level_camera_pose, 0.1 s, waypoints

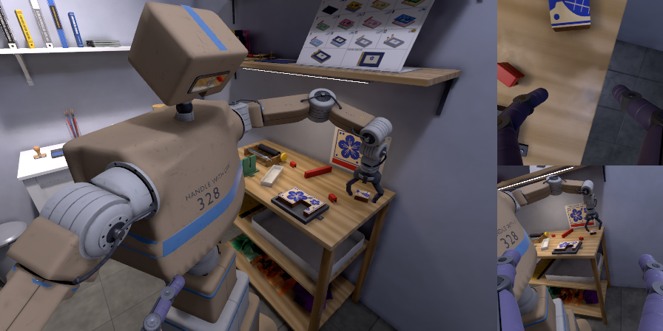R -39 299 160, 55 7 84, 80 24 -54, 126, tips 0 -74 146, 0 74 147. L 449 553 783, 14 97 20, 82 0 -57, 71, tips 0 44 146, 0 -44 147. Base. Camera 634, 0 46 89, 100 1 0
R490575290555507584580524446126t500500500i500500500 L612638446514597520582500443071t500500500i500500500 B500500500

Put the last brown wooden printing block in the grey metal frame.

L620640458525589538583500444071t500501500i500499500 B501500500
